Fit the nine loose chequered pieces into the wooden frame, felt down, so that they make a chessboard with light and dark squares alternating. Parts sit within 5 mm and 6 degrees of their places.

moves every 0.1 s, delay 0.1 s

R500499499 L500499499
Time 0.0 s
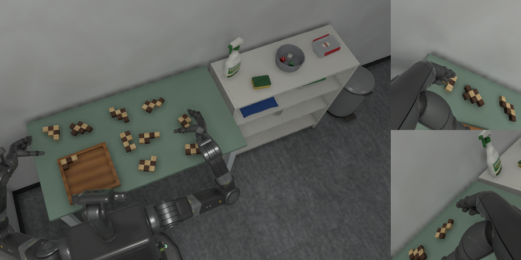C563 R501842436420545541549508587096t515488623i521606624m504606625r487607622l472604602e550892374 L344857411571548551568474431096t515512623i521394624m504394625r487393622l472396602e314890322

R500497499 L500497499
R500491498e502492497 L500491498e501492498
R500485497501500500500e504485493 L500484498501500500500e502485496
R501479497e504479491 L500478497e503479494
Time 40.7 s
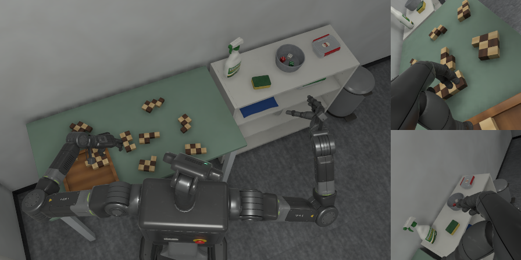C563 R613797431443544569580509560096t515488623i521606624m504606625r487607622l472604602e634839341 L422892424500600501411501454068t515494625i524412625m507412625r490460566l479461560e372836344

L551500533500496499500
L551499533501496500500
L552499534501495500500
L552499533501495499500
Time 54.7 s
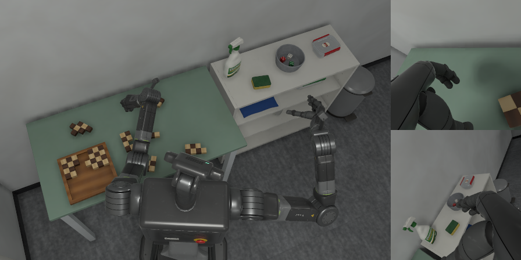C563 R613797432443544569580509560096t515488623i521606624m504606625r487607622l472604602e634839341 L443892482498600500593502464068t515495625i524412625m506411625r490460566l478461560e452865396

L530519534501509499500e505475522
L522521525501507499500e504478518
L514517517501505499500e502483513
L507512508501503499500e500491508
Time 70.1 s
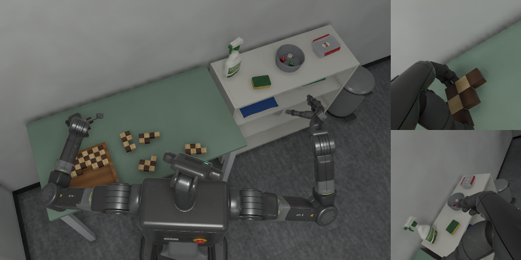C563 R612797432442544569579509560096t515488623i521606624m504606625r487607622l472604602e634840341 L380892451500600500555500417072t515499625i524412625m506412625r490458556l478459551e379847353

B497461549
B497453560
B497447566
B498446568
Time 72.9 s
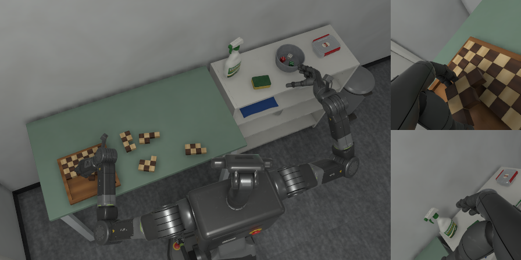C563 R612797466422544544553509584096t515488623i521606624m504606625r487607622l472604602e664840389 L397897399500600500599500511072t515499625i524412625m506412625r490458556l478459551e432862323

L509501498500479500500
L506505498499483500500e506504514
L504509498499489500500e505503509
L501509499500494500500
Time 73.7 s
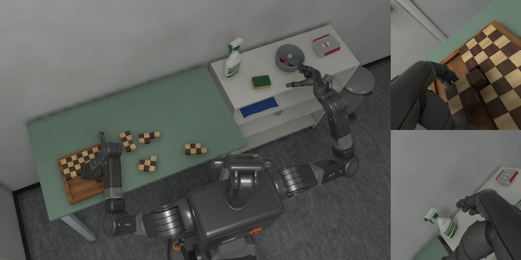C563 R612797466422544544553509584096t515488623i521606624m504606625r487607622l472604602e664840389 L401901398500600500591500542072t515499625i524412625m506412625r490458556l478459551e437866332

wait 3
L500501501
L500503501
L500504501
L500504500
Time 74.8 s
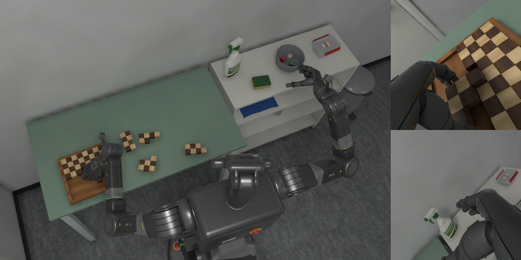C563 R612797466422544544553509584096t515488623i521606624m504606625r487607622l472604602e664840389 L401904398500600500591500542072t515499625i524412625m506412625r490458556l478459551e438867332

L500504502
L500505501
L500505500
L500505499
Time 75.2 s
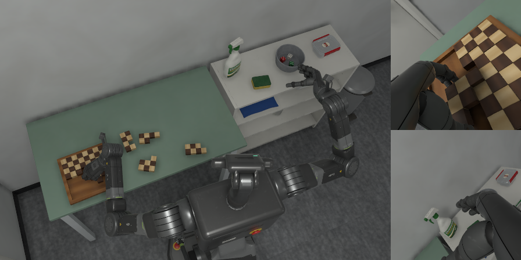C563 R612797466422544544553509584096t515488623i521606624m504606625r487607622l472604602e664840389 L401906399500600500591500542072t515499625i524412625m506412625r490458556l478459551e439867332

L499505500
L499505500
L500503500
L500499500
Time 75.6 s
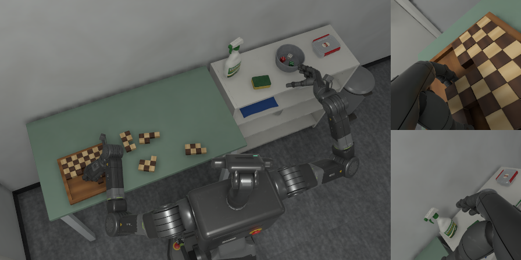C563 R612797466422544544553509584096t515488623i521606624m504606625r487607622l472604602e664840389 L401908399500600500591500542072t515499625i524412625m506412625r490458556l478459551e439868332

hold
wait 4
Lt500487500i500507500m499507499r500499500
L500499500t500496500i500502500m500502500
L500498500t500501500i500499500m500499500r500501500
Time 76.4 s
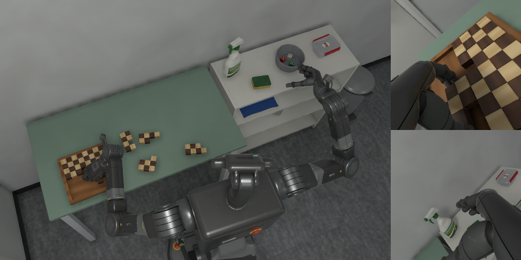C563 R612797466422544544553509584096t515488623i521606624m504606625r487607622l472604602e664840389 L401908399500600500591500542072t515499624i524412625m506412625r490458556l478459551e439868332

Li500498500m500498500r500501500
Lt500501500i500498500m500498500
L499499500t500502500i500497500m500498500
Lt500504500i500496500m500496500
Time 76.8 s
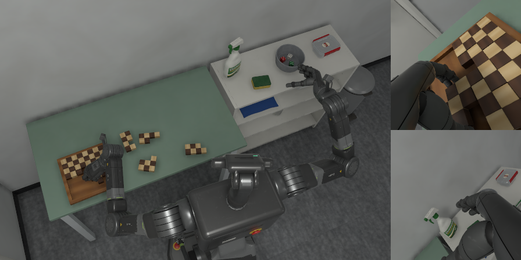C563 R612797466422544544553509584096t515488623i521606624m504606625r487607622l472604602e664840389 L401908399500600500591500542077t515501624i524410625m506410625r490458556l478459551e439868332

Li500497500m500497500
Lt500501500i500496500m500495500r500500503l500501501
Lt500498500r500501504l501502505
Lr500501507l500501504
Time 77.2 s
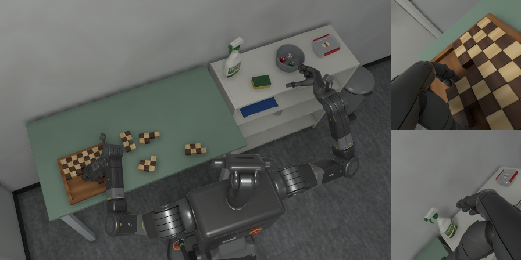C563 R612797466422544544553509584096t515488623i521606624m504606625r487607622l472604602e664840389 L401907399500600500591500542085t515505624i524405625m506405625r490459558l478459552e439868332

L500500499l500501503
Lr500500504l500500502
hold
Lr500500502l501500502
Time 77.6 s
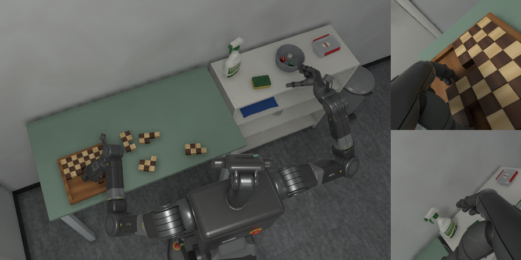C563 R612797466422544544553509584096t515488623i521606624m504606625r487607622l472604602e664840389 L401908399500600500591500542084t515503624i524404625m506404625r490459564l478461556e439868332

hold
L499496500t500494500i500505500m500505500l501500502
L499488500
L502481504i500505500m500505500
L506478511i500501500m500501500
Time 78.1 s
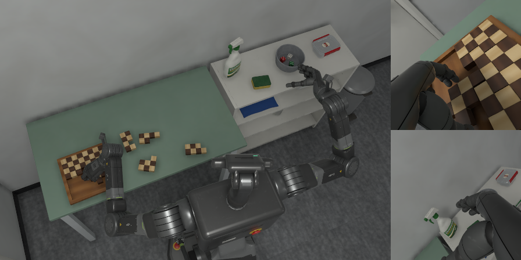C563 R612797466422544544553509584096t515488623i521606624m504606625r487607622l472604602e664840389 L401904399500600500591500542075t515498624i524409625m506408625r490460566l479461559e439867332

L511479519t500492500i500504500m500504500r500500499
L513483524t500498500i500502500m500502500r500500501e523510532
L514488525t500495500i500503500m500503500r499500500e542520540
L519492528499500500500t500502500i500499500m500501500r500500501e542514542
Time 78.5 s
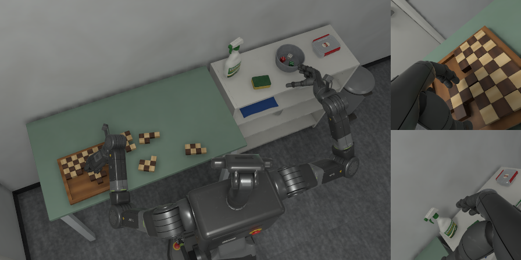C563 R612797466422544544553509584096t515488623i521606624m504606625r487607622l472604602e664839389 L406896407500600500591500541067t515493624i524412625m506411625r490460566l479460559e442868341

L525495538t500502500e531501542
L530498548i500499500
L531500552
L530502551
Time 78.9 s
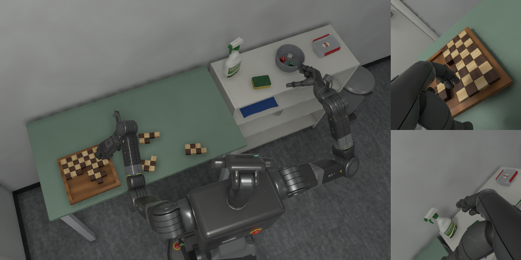C563 R612797466422544544553509584096t515488623i521606624m504606625r487607622l472604602e664840389 L419895427500600499591501541069t515495624i524411625m506412625r490460566l479460559e459868363

L527507545500501501500
L524512537
L517514526
L510513517
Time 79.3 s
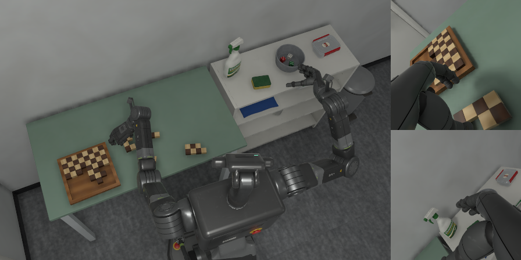C563 R612797466422544544553509584096t515488623i521606624m504606625r487607622l472604602e664839389 L429898442499600498591502540069t515495624i524411625m506412625r490460566l479460559e466863374

L504511508
L501507501
L499503499
hold
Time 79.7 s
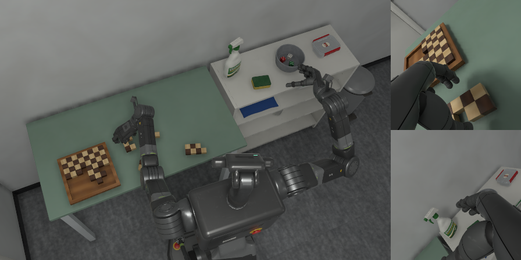C563 R612797466422544544553509584096t515488623i521606624m504606625r487607622l472604602e664839389 L432903445499600498591502540069t515495624i524411625m506412625r490460566l479460559e469860378

hold
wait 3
L499499498
hold
hold
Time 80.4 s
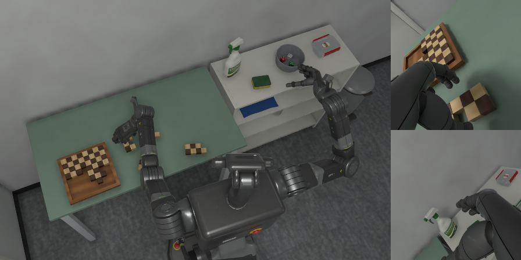C563 R612797466422544544553509584096t515488623i521606624m504606625r487607622l472604602e664839389 L431903445499600499591502540069t515495624i524411625m506412625r490460566l479460559e469861378

hold
L500503499t500495500i500504500m500504500
L500508499i500505500m500505500
L500511499501500500500t500495500i500505500m500505500
L500511499t500495500i500505500m500505500
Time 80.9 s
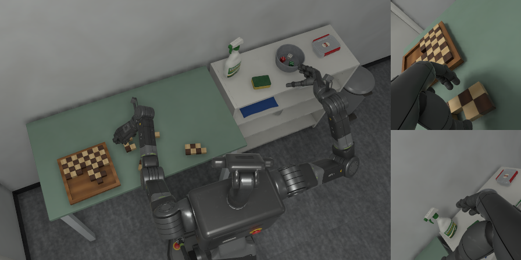C563 R612797466422544544553509584096t515488623i521606624m504606625r487607622l472604602e664839389 L432905445499600499591502540061t515491624i524415625m506415625r490460566l479460559e469861378

L500509500t500496500i500505500m500505500
L499507500t500496500i500505500m500505500
L499504500t500501500i500505500m500505500
L499502499i500505500m500505500
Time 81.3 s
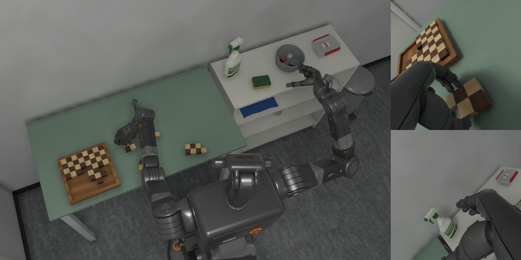C563 R612797466422544544553509584096t515488623i521606624m504606625r487607622l472604602e664839389 L432909445499600499591502540051t515487624i524421625m506421625r490460566l479460559e470861377

Li500505500m500501500
L500500499i500505500m500499500
Lt500498500i500501500m500501500
Lt500490499i499503499m500505499r500500499
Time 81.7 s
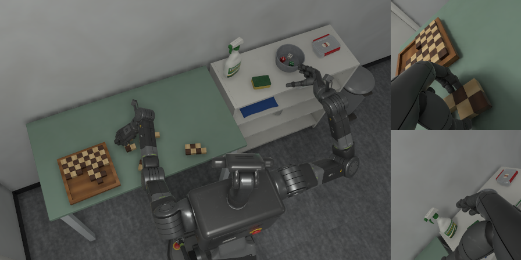C563 R612797466422544544553509584096t515488623i521606624m504606625r487607622l472604602e664839389 L432909445499600499591501541050t515489624i524425626m506423625r490460566l479460559e470861377

Lt501484498i499505499m500508498r500500497l500500497
Lt501481498i499508499m500508498
Lm500508498r500500497
Lt501482498i499510499m500510498r500500497l500500498
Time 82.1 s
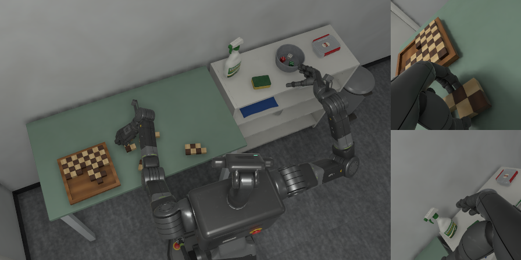C563 R612797466422544544553509584096t515488623i521606624m504606625r487607622l472604602e664839389 L432909445499600499591502540046t515486624i524425625m506425625r491460563l479460556e470861377

L499499499i499510498l501499498
L499494499r499500497l501499498
L499488499r499500497l500499498
L498482497500504500500
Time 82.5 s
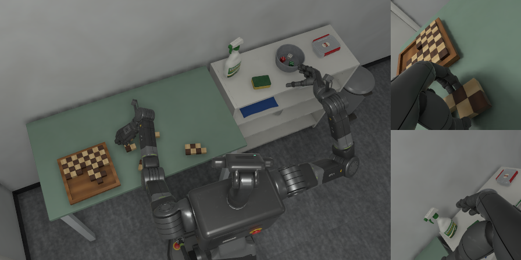C563 R612797466422544544553509584096t515488623i521606624m504606625r487607622l472604602e664839389 L432908445499600499591501540046t515487624i524426625m506426625r490460560l479460554e470862377

L497478494500509500500t501481497r500499497l500500498
L496474490500516500500
L496473487500522500500l500499498e481514473
L495481484500528500500
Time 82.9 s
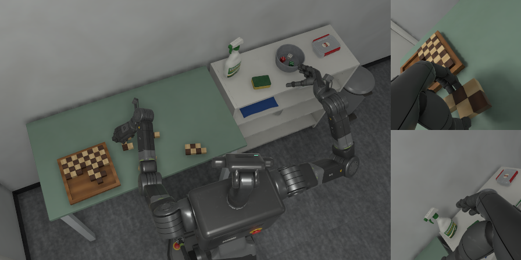C563 R612797466422544544553509584096t515488623i521606624m504606625r487607622l472604602e664839389 L430898442498600500597502524046t515487624i524426625m506426625r490459557l479459552e467865373

L494493482499531500500r500499499
L494499481500532500500
L494500482500533499500
L494500482500532499500r500499499
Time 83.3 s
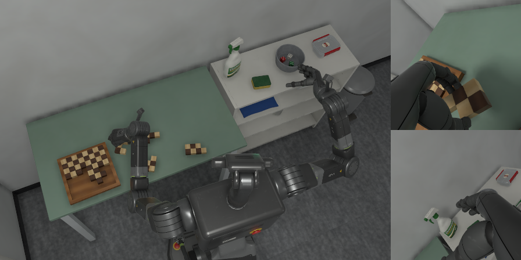C563 R612797466422544544553509584096t515488623i521606624m504606625r487607622l472604602e664839389 L428895435498600501598502480046t515487624i524426625m506426625r490458556l478458551e458871356

L493500482500532500500
L493500482500532500500e473496456
L493499483500532499500
L493499483500532499500
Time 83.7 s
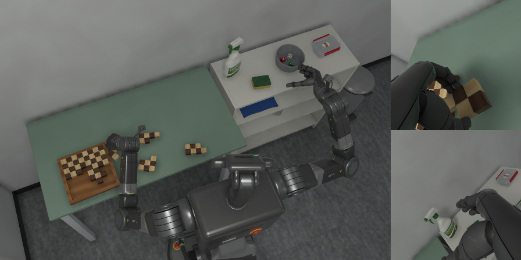C563 R612797466422544544553509584096t515488623i521606624m504606625r487607622l472604602e664840389 L425895428498600501577502437046t515487624i524426625m506426625r490457556l478458551e447872338

L493500482500532499500
L493500482500532499500
L493500483501532499500
L493500483501533499500
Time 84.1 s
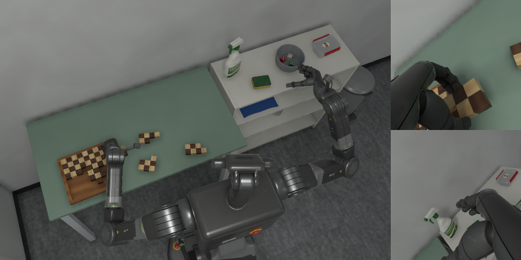C563 R612797466422544544553509584096t515488623i521606624m504606625r487607622l472604602e664840389 L423895421499600501540501408046t515487624i524426625m506426625r490457556l478458551e436866323

L492500482500532499500
L492499483500532499500
L492500483500532499500
L492500483500532499500
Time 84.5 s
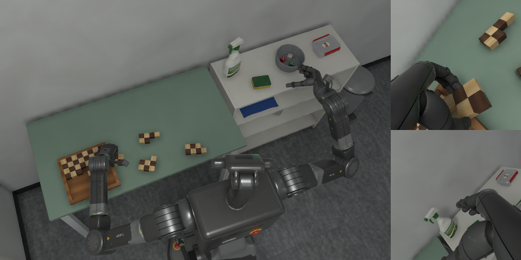C563 R612797466422544544553509584096t515488623i521606624m504606625r487607622l472604602e664840389 L420895413500600502493502400046t515487624i524426625m506426625r490457556l478458551e427855313

L492500483500532500500
L493499483500532500500
L493500483500533499500
L493500483500533499500
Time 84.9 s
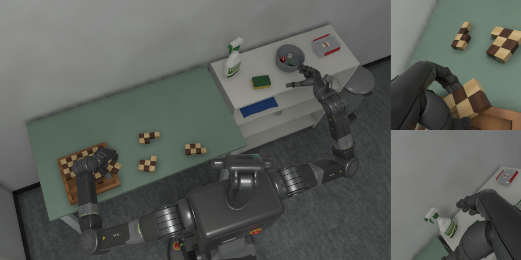C563 R612797466422544544553509584096t515488623i521606624m504606625r487607622l472604602e664840389 L417895406501600502449502414046t515487624i524426625m506426625r490457556l478458551e422849312

L494500483500532500500
L494502485499529500500
L495505487499525500500
L496508490500520500500
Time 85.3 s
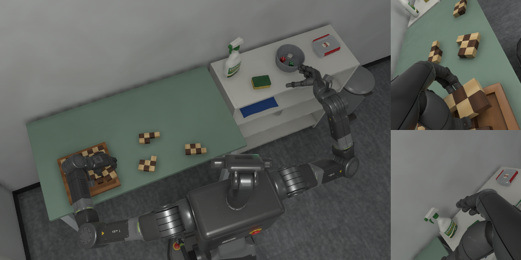C563 R612797466422544544553509584096t515488623i521606624m504606625r487607622l472604602e664840389 L415896399502600501417502445046t515487624i524426625m506426625r490457556l478458551e421847317

L498510493500513500500
L499509497499507500500
L499506499
L500503500
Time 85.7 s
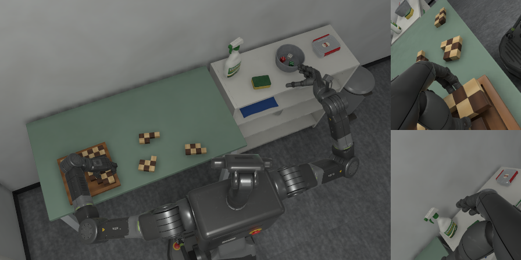C563 R612797466422544544553509584096t515488623i521606624m504606625r487607622l472604602e664840389 L414900397502600501408502460046t515487624i524426625m506426625r490457556l478458551e421848322

hold
L500500500
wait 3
L500499501
L501499501
hold
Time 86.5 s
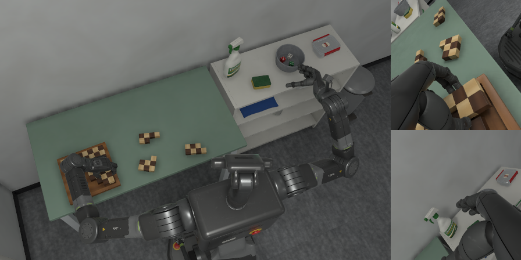C563 R612797466422544544553509584096t515488623i521606624m504606625r487607622l472604602e664840389 L414901397502600500409502460046t515487624i524426625m506426625r490457556l478458551e421848322

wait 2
L500500501501500500500
L500501501502500500500
L500502501
L500503501
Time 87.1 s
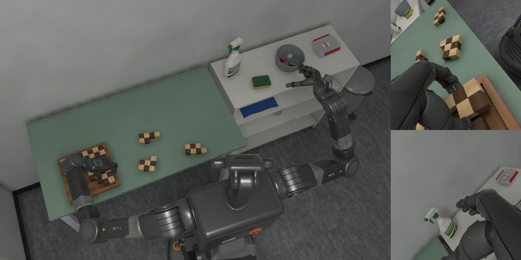C563 R612797466422544544553509584096t515488623i521606624m504606625r487607622l472604602e664840389 L414901397502600502409503460046t515487624i524426625m506426625r490457556l478458551e421848322

L500503501
L500504500
L500503500
L500502500
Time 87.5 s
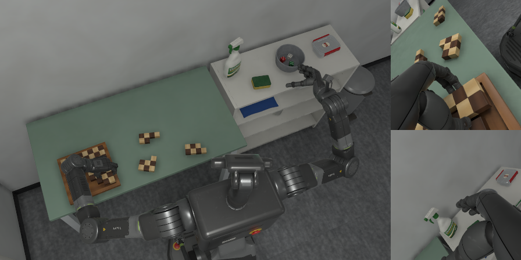C563 R612797466422544544553509584096t515488623i521606624m504606625r487607622l472604602e664840389 L414903397502600502409503460046t515487624i524426625m506426625r490457556l478458551e422849322

L500502500
L500503500
L500503500t502481497i500508499m499509497
L500499500
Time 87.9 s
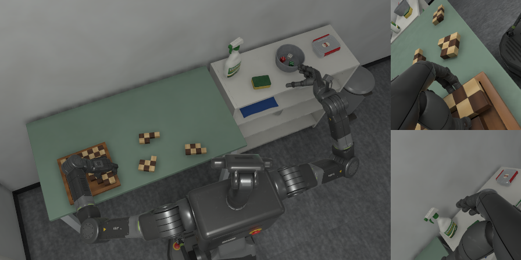C563 R612797466422544544553509584096t515488623i521606624m504606625r487607622l472604602e664840389 L414904397502600502409503460046t515487624i524426625m506426625r490457556l478458551e422850322

hold
hold
hold
hold
hold
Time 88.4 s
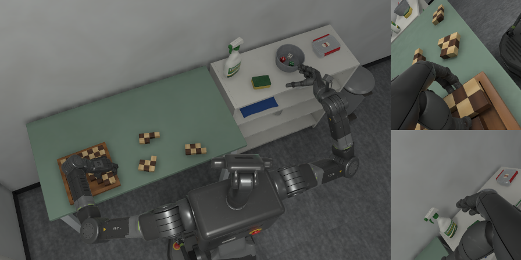C563 R612797466422544544553509584096t515488623i521606624m504606625r487607622l472604602e664840389 L414904397502600502409503460046t516487624i524425626m506426625r490457556l478458551e422850322

Lt500482498m500508498
Lt500491499i500504499m500504499
Lt500501500i500499500m499500500
L499498500m500499500
Lt500501500i500498500m500498500
L500498501t500501500i500498500m500498500
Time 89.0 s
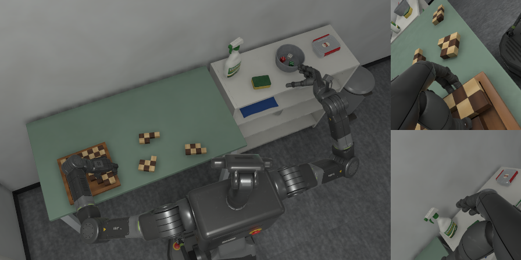C563 R612797466422544544553509584096t515488623i521606624m504606625r487607622l472604602e664840389 L414904397502600502409503460049t516489624i524424626m505425625r490457556l478458551e422849322

Lt500503500i500497500m500497500
L500499500i500493500m500493500r500502503l500501501
Lt500501500m501494500r500502506l501502505
Lr500501505l500502504
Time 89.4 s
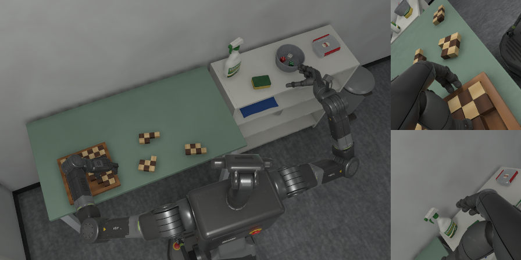C563 R612797466422544544553509584096t515488623i521606624m504606625r487607622l472604602e664840389 L414903397502600502409503460057t516491624i524419626m505419626r490459557l478459552e422849322

L501497501500499500500t500501500i499497500m501497500r500500503l501502504
L505481506500496500500t499504500i499495500m500494500r500499504l501502503
L509467512500492500500l501501503
L516474520500486500500i500497500r500500502
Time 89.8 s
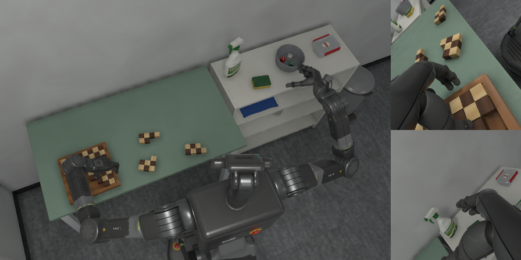C563 R612797466422544544553509584096t515488623i521606624m504606625r487607622l472604602e664840389 L415898399502600502410503456065t515493624i523413626m506413626r490459563l479462557e421848321

L522490527500480500500r500500502
L527499534500476499500t500501500r500501501l500499501
L530499539501473500500
L532499540501472500500r500501501
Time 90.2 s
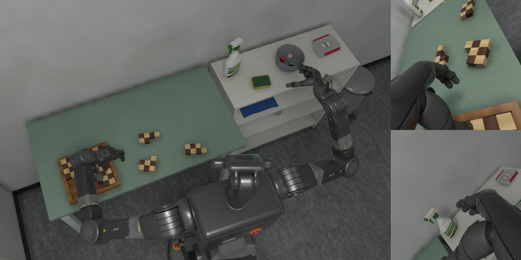C563 R612797466422544544553509584096t515488623i521606624m504606625r487607622l472604602e664840389 L423894409502600502424503435069t515495624i524412626m506411625r490459565l479462558e423850321

L532499540500472500500l500500501
L532499541500472500500
L532499541501471500500
L532499540501471500500
